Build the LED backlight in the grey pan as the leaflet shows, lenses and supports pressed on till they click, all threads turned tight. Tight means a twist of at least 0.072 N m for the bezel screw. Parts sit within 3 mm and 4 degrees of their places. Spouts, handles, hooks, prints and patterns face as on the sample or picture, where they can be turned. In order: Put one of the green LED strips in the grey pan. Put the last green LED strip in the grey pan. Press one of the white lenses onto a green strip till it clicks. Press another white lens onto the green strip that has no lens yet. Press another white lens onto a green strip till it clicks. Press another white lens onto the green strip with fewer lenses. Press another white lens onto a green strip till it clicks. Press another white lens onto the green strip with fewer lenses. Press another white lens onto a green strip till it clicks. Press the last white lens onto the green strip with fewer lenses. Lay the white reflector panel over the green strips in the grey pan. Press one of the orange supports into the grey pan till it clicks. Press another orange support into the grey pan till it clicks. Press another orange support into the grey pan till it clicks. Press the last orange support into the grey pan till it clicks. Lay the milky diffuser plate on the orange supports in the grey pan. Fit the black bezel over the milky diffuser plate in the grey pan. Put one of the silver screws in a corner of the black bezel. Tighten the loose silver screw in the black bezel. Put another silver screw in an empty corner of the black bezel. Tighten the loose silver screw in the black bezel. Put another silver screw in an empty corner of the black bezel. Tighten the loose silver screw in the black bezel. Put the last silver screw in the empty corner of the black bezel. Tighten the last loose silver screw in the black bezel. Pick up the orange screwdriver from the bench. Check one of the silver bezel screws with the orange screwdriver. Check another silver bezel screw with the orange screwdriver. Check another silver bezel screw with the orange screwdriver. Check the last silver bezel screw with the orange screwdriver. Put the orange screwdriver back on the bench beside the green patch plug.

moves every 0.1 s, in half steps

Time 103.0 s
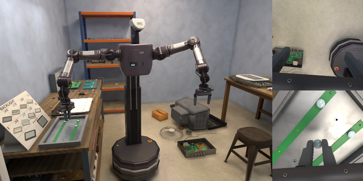C517 R371651548500600500557500582017e372538610 L631635578500600500403500478110e623517637

B507504513
B503502506
hold
hold
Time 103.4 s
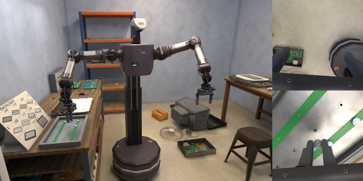C517 R375651544500600500555500583017e375538605 L634634580500600500403500475110e626517638

hold
hold
hold
hold
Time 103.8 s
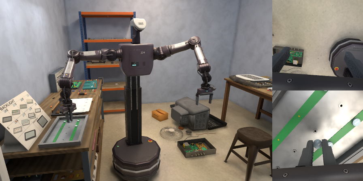C517 R375651544500600500555500583017e375539605 L634634580500600500403500475110e625517638

hold
hold
R482500502500504500500
R461502499500510500500
